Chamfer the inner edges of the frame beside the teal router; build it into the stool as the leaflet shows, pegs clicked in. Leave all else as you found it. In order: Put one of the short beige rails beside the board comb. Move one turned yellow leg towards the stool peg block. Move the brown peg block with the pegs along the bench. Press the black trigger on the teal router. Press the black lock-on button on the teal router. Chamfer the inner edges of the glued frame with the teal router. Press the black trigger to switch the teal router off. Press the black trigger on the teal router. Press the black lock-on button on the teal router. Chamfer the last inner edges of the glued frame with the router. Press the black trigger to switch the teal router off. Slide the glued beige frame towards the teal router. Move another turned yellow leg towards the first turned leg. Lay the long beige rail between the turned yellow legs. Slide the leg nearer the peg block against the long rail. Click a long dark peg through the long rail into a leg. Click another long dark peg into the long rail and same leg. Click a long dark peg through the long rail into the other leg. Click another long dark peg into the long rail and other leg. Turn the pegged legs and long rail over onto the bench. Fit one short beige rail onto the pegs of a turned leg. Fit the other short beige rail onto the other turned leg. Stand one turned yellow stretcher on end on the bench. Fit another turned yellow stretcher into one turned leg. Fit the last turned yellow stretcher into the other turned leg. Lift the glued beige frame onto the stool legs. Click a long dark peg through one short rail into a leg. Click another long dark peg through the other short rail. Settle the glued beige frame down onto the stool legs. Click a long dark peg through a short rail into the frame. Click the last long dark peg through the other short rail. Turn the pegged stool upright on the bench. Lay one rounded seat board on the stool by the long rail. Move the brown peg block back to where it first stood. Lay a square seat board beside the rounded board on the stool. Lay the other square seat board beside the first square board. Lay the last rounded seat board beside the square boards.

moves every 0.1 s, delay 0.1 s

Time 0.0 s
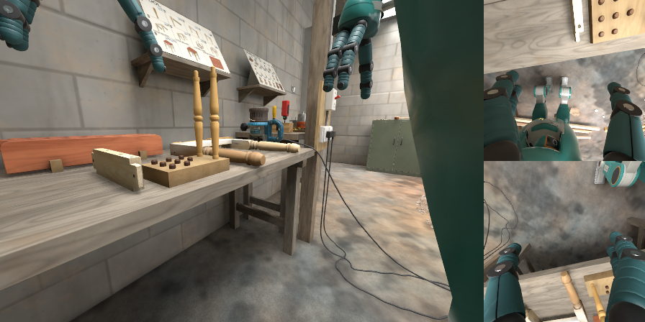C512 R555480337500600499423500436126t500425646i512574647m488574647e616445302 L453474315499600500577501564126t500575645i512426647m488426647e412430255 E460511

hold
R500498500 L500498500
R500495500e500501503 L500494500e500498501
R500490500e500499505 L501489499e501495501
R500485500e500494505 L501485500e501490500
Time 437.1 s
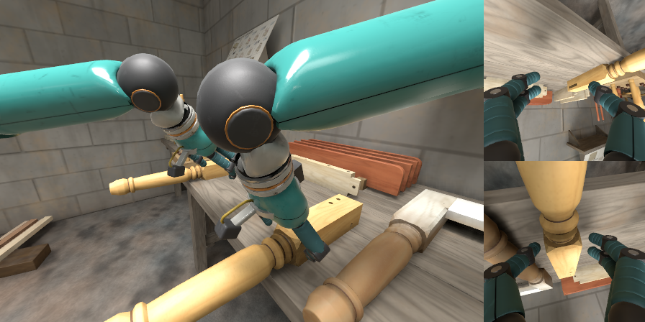C518 R520548310532586539447482583071t500455645i512543647m488543646e573478284 L487534351527571565411493545071t500545645i512457647m488456646e398500302 E519517

R495471494e497478503
R494473492e493471504
R495481494e493476503
R498492497e496489501
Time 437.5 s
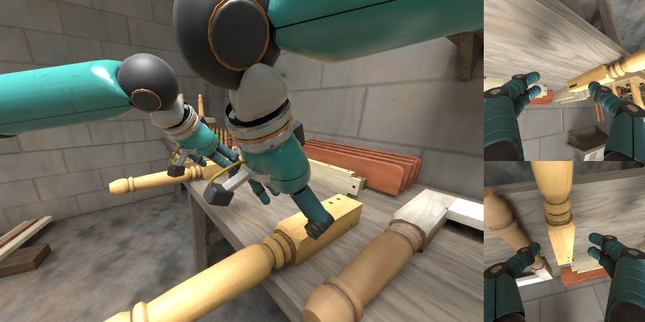C518 R518535308531586540447481583071t500455645i512543647m488544646e572468285 L487534351527571565411493545071t500545645i512457647m488456646e398500302 E519517

hold
hold
hold
hold
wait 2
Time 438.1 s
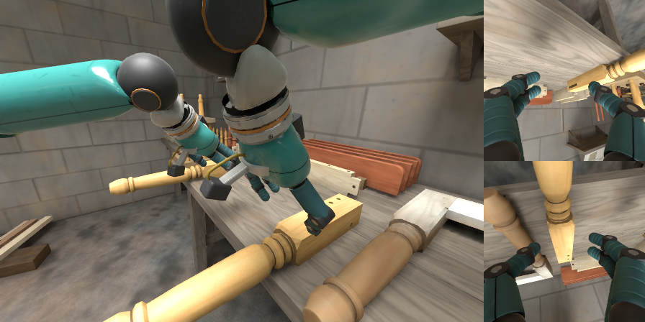C518 R518534307532586539447482583071t500455645i512543647m488544646e571465285 L487534351527571565411493545071t500545645i512457647m488456646e398500302 E519517

R500501501
hold
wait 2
R504494512506501504500t500509500i500492500m500491500 L499500500500500501500
R508487525513501508500t500513500i500488500m500488500 L499499500
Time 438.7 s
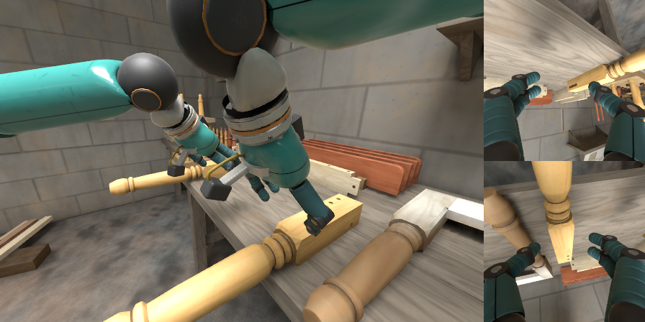C518 R518535307532586539447482583071t500455645i512543647m488544646e571466285 L487534351527571565411493545071t500545645i512457647m488456646e398500302 E519517

R512480535519501512500t500504500i500497500m500497500 L499499499499499500500
R514475540523500514500t500508499i500494499m500494499 L498499499
R515469540524499513500t500503500i500497500m500497500e533490488 L498499499499499500500
R516464538523498511500t500507499i500494499m500494499e530489487 L498499499499499501500
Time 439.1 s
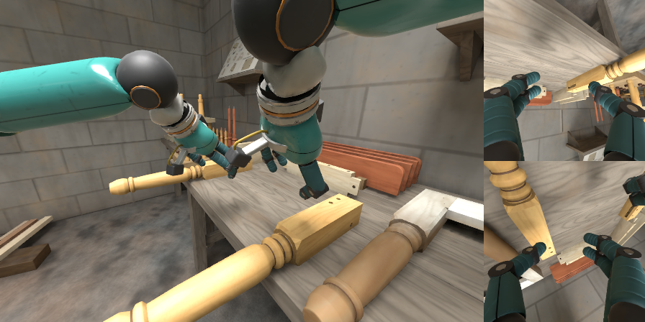C518 R522526322519577561454452575055t500464645i512536647m488536646e583463282 L486533351526572565411493544071t500545645i512457647m488456646e398500302 E519517

R516461534523497509500t500517496i500485497m500486497e530490486 L498498499499499501500
R517458531523497508500t500503500i500498500m500498500e529492485 L498499499
R517456527522497505500t500495502i500502501m500502501e524492486 L498499500499499500500
R518455524521497503500e521492486 L498499500
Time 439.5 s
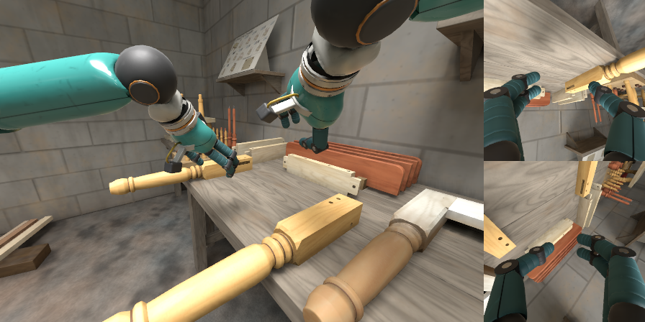C518 R529508339507553585461423551031t500477643i512525645m488525645e596458276 L485533350525573564410493543071t500545645i512457647m488456646e398499302 E519517

R518454523521498500500e516490488 L498499499499499501500
R519453523520500497500 L498498499499498501500
R519454523519503493500 L498499499
R520455523518507490500 L498499499499499500500
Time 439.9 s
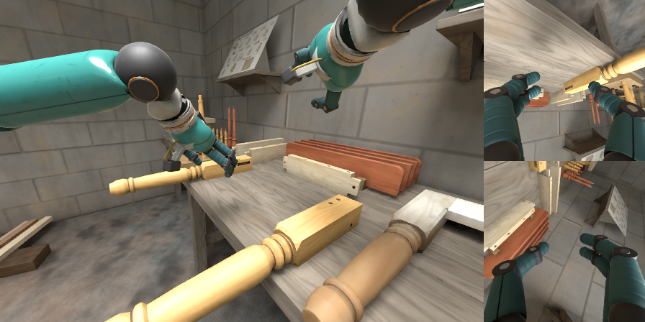C518 R538487350505524597460411524046t500468646i512531646m488531646e604454271 L484532350523574563409493541071t500545645i512457647m488456646e398499302 E519517

R519455523516512488500e488486506 L497498499498499500500
R517458521514515486500e478483511
R513466516511516487500 L498499500499499501500
R508478510507513491500 L498499500
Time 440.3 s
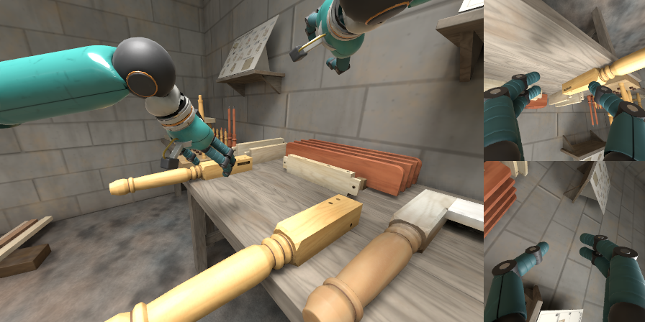C518 R547466360523497597447416510046t500468646i512531646m488531646e599448273 L483532350522575562409493540071t500545645i512457647m488456646e397498303 E519517

R504488505503508495500
hold
hold
hold
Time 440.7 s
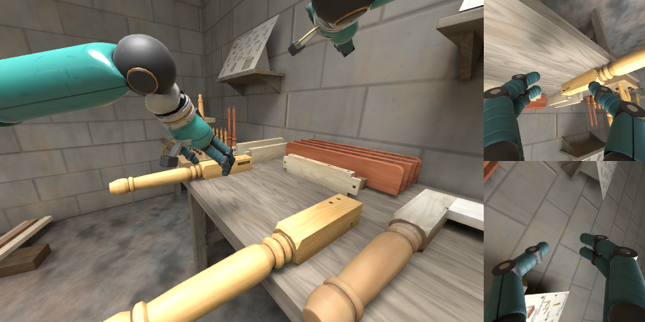C518 R550460363535489593441421513046t500468646i512531646m488531646e594447276 L483531350521576562408493540071t500545645i512457647m488456646e398497303 E519517

hold
B500503500
B500507500
L499500500 B499512501
B499517501
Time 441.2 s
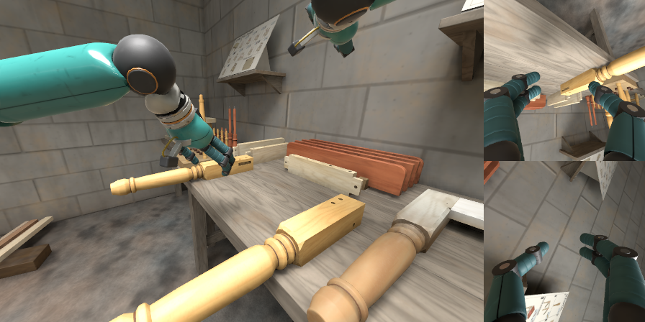C518 R550460363535489593441420513046t500468646i512531646m488531646e594447275 L483531350521576562408492540071t500545645i512457647m488456646e398497303 E519517

B500521502
R499500500 B500524502
B499528502
B499531502
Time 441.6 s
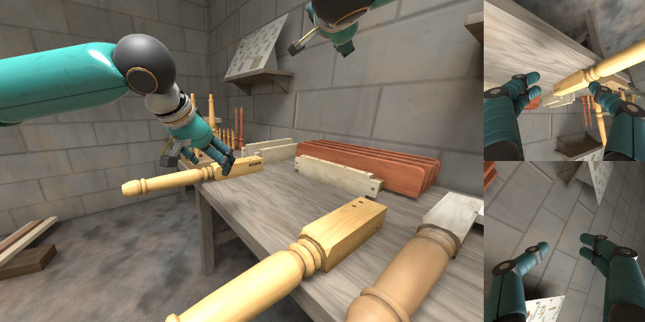C518 R550460363535489593441420513046t500468646i512531646m488531646e595447275 L483531349521576562408493540071t500545645i512457647m488456646e399497302 E519517

B499534503
B499535503
B499536503
B500536503
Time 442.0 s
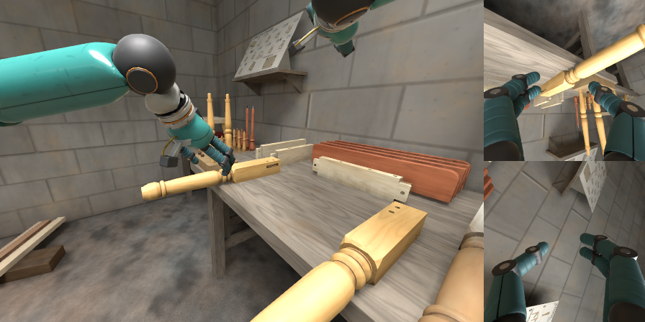C518 R550460362535489593441420513046t500468646i512531646m488531646e596447275 L483531349521576562408493540071t500545645i512457647m488456646e400497302 E519517

B500536503
B499535502
B499533502
B499531502
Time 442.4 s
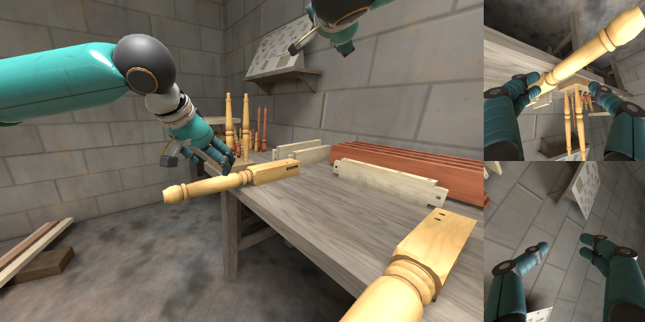C518 R550460362535489593441420513046t500468646i512531646m488531646e595447275 L483531349521576562408493540071t500545645i512457647m488456646e400497302 E519517

B499528503
B499525502
B500521502
B500517501
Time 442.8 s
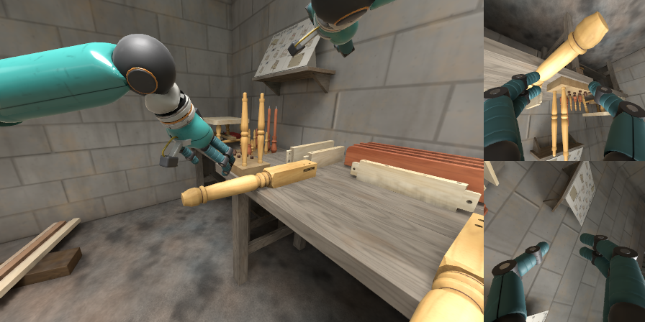C518 R550460362535489593441420513046t500468646i512531646m488531646e595447275 L483531349521576562408493540071t500545645i512457647m488456646e399497302 E519517

B500512501
B500508501
hold
B502504500
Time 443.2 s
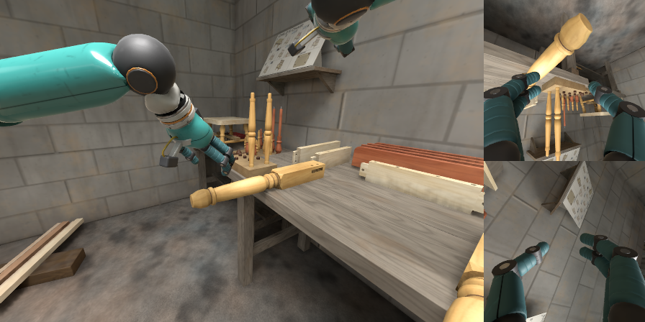C518 R550460362535489593441420513046t500468646i512531646m488531646e594447275 L483531349521576562408493540071t500545645i512457647m488456646e398497303 E519517

B505508501
B509515502
B513522502
B515527502
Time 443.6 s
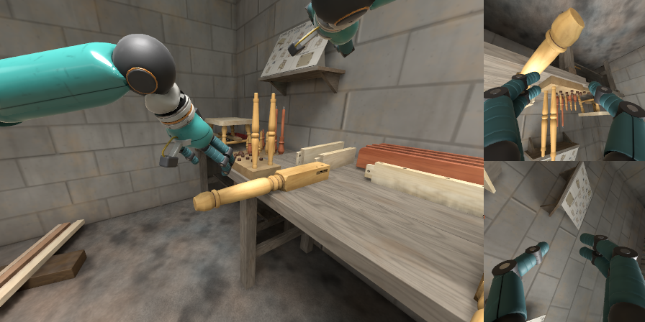C518 R550460362535489593441420513046t500468646i512531646m488531646e594447275 L483531349521576562408492540071t500545645i512457647m488456646e398497302 E519517

B517530503
B519532504
B520534504
B520534504
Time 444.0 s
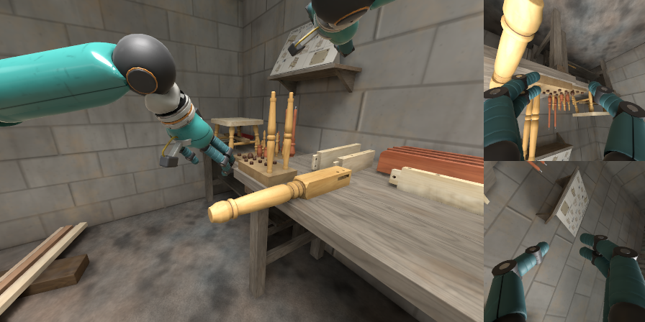C518 R550460362535489593441420513046t500468646i512531646m488531646e595447274 L483531349521576562408493540071t500545645i512457647m488456646e399497301 E519517

B519533503
B518531503
B516527503
B513522503
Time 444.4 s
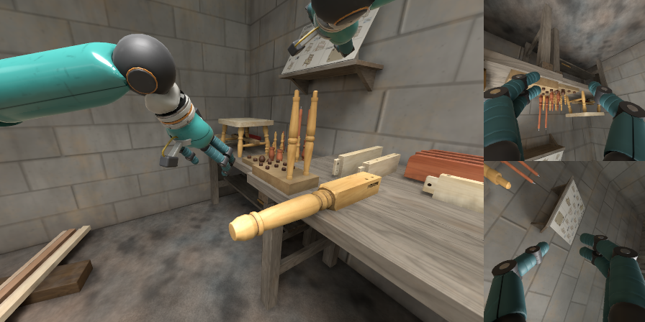C518 R550460362535489593441420513046t500468646i512531646m488531646e595447274 L483531349521576562408493540071t500545645i512457647m488456646e399497302 E519517

B510517502
B506511501
B503505501
B506503501
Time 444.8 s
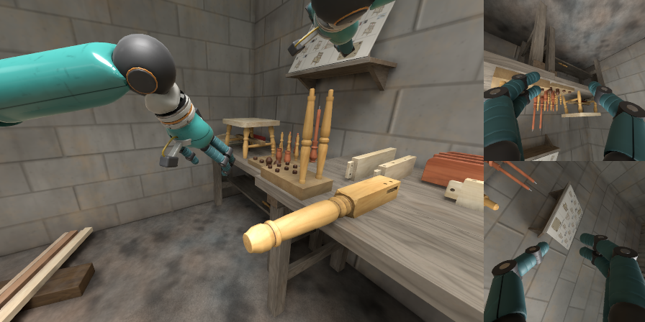C518 R550460363535489593441420513046t500468646i512531646m488531646e594447275 L483531349521576562408493540071t500545645i512457647m488456646e398497302 E519517

B516506501
B529512502
B541517504
B550521505
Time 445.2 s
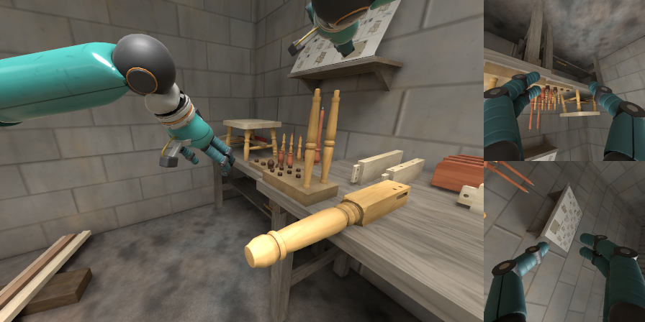C518 R550460362535489593441420513046t500468646i512531646m488531646e594447273 L483531349521576562408492540071t500545645i512457647m488456646e398498301 E519517

B554522505
B554522505
B551521505
B545519504
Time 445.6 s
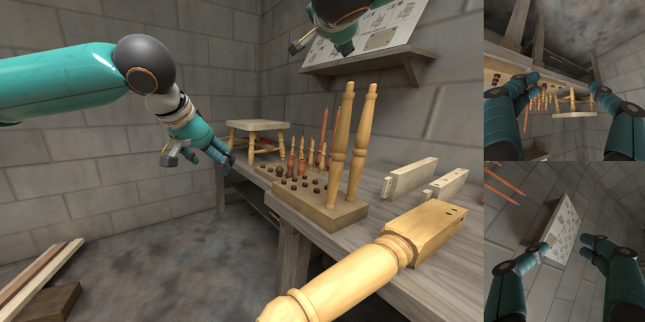C518 R550460363535489593441420513046t500468646i512531646m488531646e594447272 L483531349521576562408493540071t500545645i512457647m488456646e398497300 E519517

B535515503
B523509502
B511504501
hold
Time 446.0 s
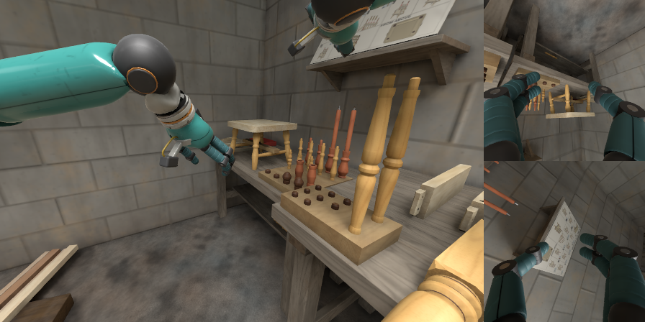C518 R550460363535489593441420513046t500468646i512531646m488531646e594447274 L483531349521576562408493540071t500545645i512457647m488456646e398497302 E519517

hold
hold
hold
hold
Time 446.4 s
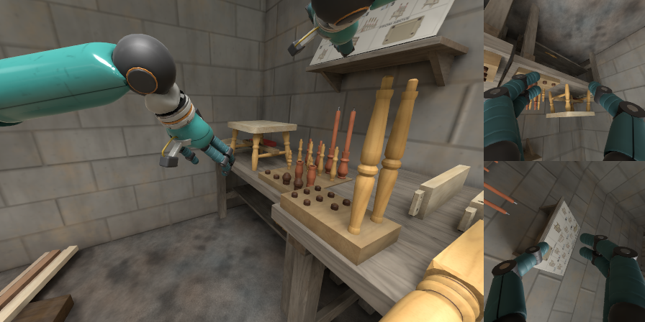C518 R550460362535489593441420513046t500468646i512531646m488531646e594447276 L483531349521576562408493540071t500545645i512457647m488456646e398497303 E519517

hold
hold
R512505503496504498500
R526511506491508495500
R537517507487511493500
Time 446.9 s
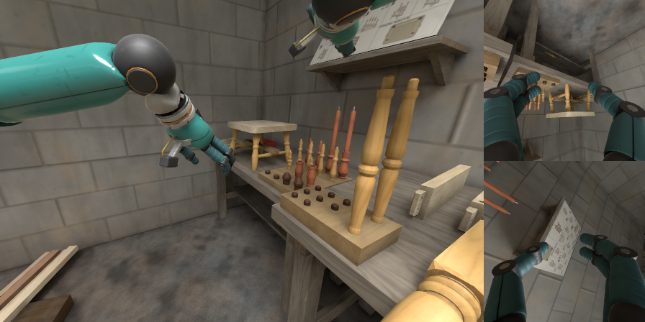C518 R552461363537491593440422516046t500468646i512531646m488531646e594447275 L483531349521576562408493540071t500545645i512457647m488456646e398497303 E519517

R544520507485513492500e507498496
R547521506483513492500e507496495 Le500499500
R546521503482513493500e506496495
R546524500481512494500
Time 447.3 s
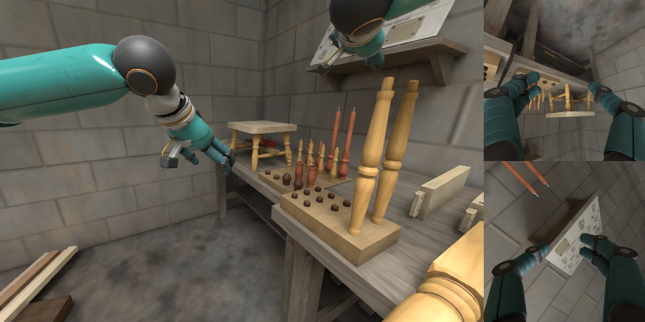C518 R570470366552506585437435543046t500468646i512531646m488531646e597447273 L483532349521576562408493540071t500545645i512457647m488456646e398498303 E519517

R546523498481511495500
R547526496480511497500
R545526494479510498500e508501496
R543527491479509499500e508501496
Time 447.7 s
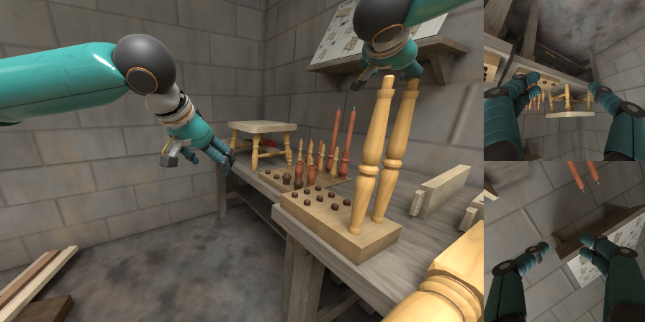C518 R591481365567524571442457569046t500468646i512531646m488531646e601447271 L483531349521576562408493540071t500545645i512457647m488456646e398497303 E519517

R541529489479508501500e509504495
R539532487478507504500e509505495
R538531486478506506500
R535534484478505508500
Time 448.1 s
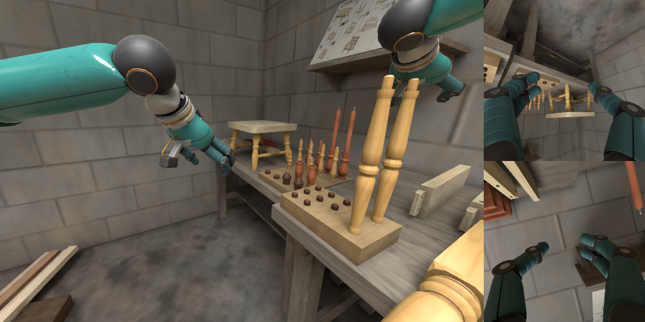C518 R610495359573545551452482586046t500468646i512531646m488531646e605448269 L483531349521576562408493540071t500545645i512457647m488456646e398497303 E519517

R532537482479504511500
R528540481480502515500
R522543482481500518500
R514544485485498521500
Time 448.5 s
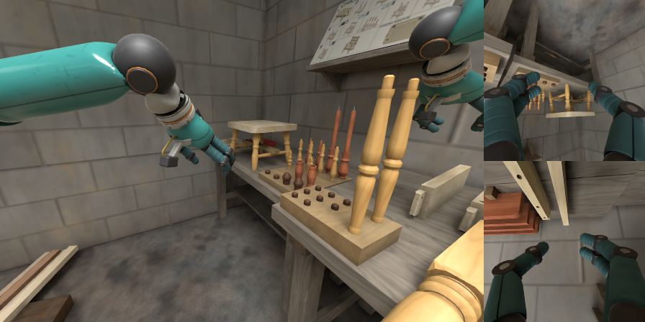C518 R624512351565570529457503590046t500468646i512531646m488531646e610453266 L483531349521576562408493540071t500545645i512457647m488456646e398497303 E519517

R507541490489497523500e508516494
R501522498495498517500
R497503504500498508500
R497497504501499503500
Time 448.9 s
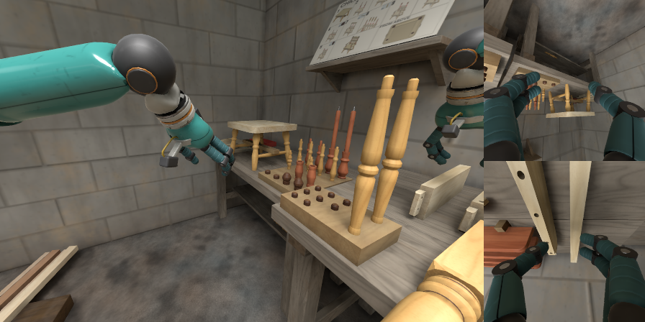C518 R627528347541589518453503588046t500468646i512531646m488531646e612460264 L483531349521576562408493540071t500545645i512457647m488456646e397497303 E519517

R500498501501500501500
hold
hold
E498500
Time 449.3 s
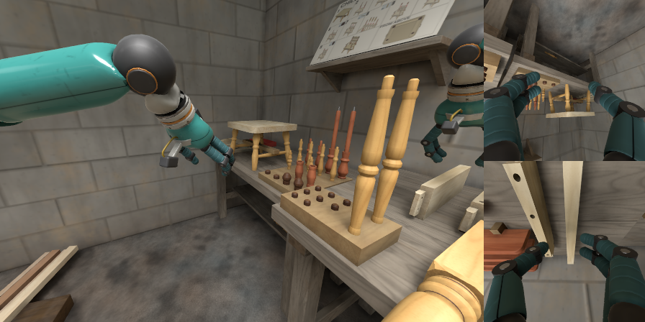C518 R626527348538590520452501588046t500468646i512531646m488531646e613460264 L483531349521576562408493540071t500545645i512457647m488456646e398497303 E519517

E483495
E454485
E420472
E390462
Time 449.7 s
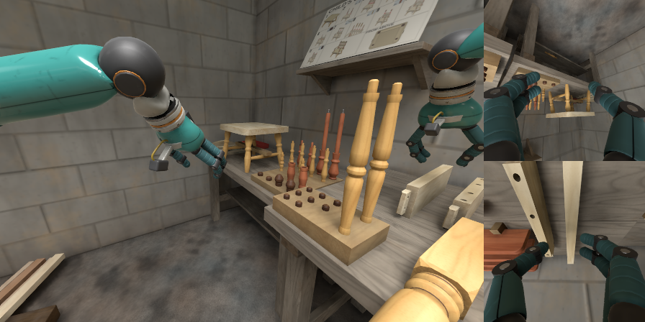C516 R617527357537590523446501584046t500468646i512531646m488531646e610460271 L474532348516576563406493533071t500545645i512457647m488456646e392498295 E515516

E373456
E371456
E384460
E412470
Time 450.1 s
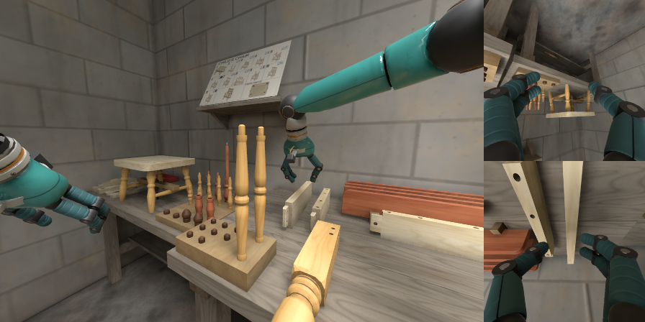C506 R539532396521590538412501547046t500468646i512531646m488531646e574465318 L418536319483576563402493483071t500545645i512457647m488456646e372502233 E486506

E448482
hold
hold
hold
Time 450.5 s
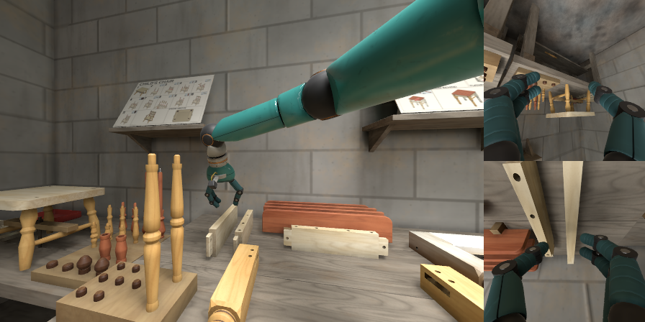C500 R486534400509590542402501518046t500468646i512531646m488531646e543467336 L394539290465576555411493454071t500545645i512457647m488456646e376505195 E469500

hold
hold
hold
R497507503
R495515506499500500500
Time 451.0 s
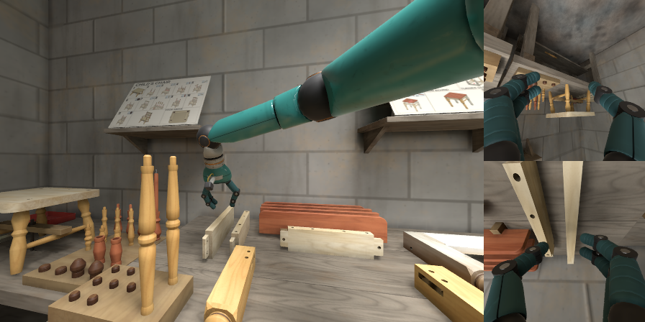C500 R484534400508590542402501518046t500468646i512531646m488531646e542467337 L393539289465576555412493454071t500545645i512457647m488456646e376505194 E468500

R494522507
R494523506499500501500
R495520504
R498516502
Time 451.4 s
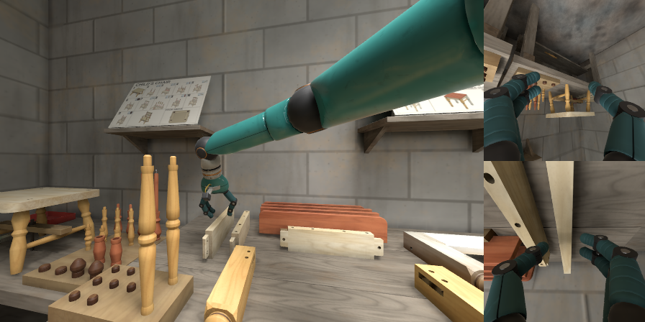C500 R482544403508591541402501518046t500468646i512531646m488531646e536473336 L393539289465576555412493454071t500545645i512457647m488456646e376505194 E468500

R499515501
R500515500
R500512500
R500509500
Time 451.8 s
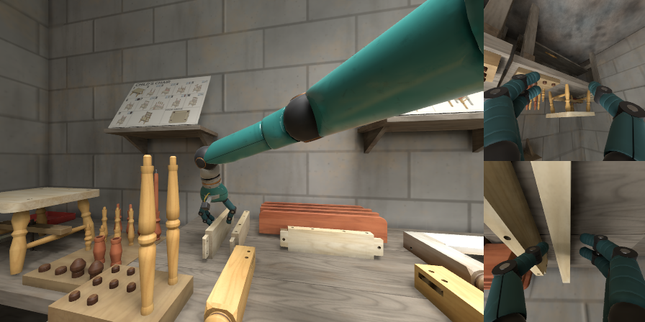C500 R481550403508591541402500518046t500468646i512531646m488531646e534478335 L393539289465576555412493454071t500545645i512457647m488456646e376505194 E468500

R500505500
hold
hold
Rt500505500i500496500m500496500
Ri500495500
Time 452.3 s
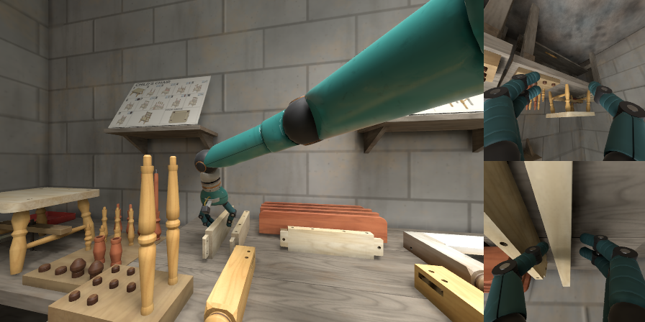C500 R481552403508591541402500518046t500468646i512531646m488531646e534479335 L393539289465576555412493454071t500545645i512457647m488456646e376505194 E468500

Rt500506500m500496500
Rt500506499i500495500m500496500
Rt500506499i500496500m500496500
Rt500505500i500495500m500496500
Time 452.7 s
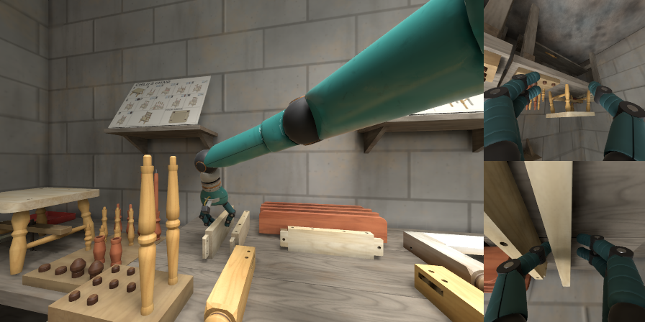C500 R481552403508591541402500518033t500475645i512525646m488526646e534479335 L393539289465576555412493454071t500545645i512457647m488456646e376505194 E468500

Rt500504500i500496500m500496500
Rt500504500i500496500m500496500
Rt500499500i500496500m500496500
Rt500499500i500496500m500496500
